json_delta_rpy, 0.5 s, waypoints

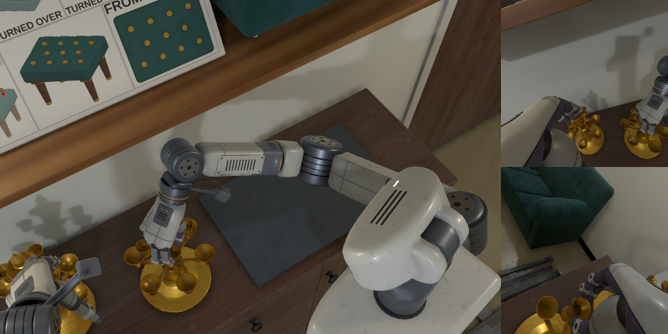R 466 146 256, -3 0 -100, -34 94 1, 22, tips 15 27 124, 24 65 126, 6 64 126, -10 43 56, -22 42 50. L 400 360 521, 0 -34 -94, -100 0 0, 96, tips 15 12 123, 21 -106 124, 4 -106 125, -13 -107 122, -28 -104 102. Base. Camera -28 391 1351, 41 -39 -83, -68 -73 1

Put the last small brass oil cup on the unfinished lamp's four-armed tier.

{"right": {"position": {"x": -1.3, "y": -2.2, "z": -9.8}, "rotation": {"roll": -0.1, "pitch": 0.2, "yaw": 0.0}, "grip": 0.07, "thumb": {"thumb_x": 1.0, "thumb_y": 10.1, "thumb_z": -2.2}, "index": {"index_x": -0.8, "index_y": -7.5, "index_z": -2.1}, "middle": {"middle_x": -0.1, "middle_y": -3.6, "middle_z": -1.6}, "ring": {"ring_x": -0.1, "ring_y": 0.3, "ring_z": 0.0}, "little": {"little_x": 0.4, "little_y": 0.0, "little_z": -0.1}}, "left": {"position": {"x": 0.2, "y": 0.7, "z": -0.3}}, "base": {"forward": 0.0, "left": 0.1, "turn_left": 0.0}}
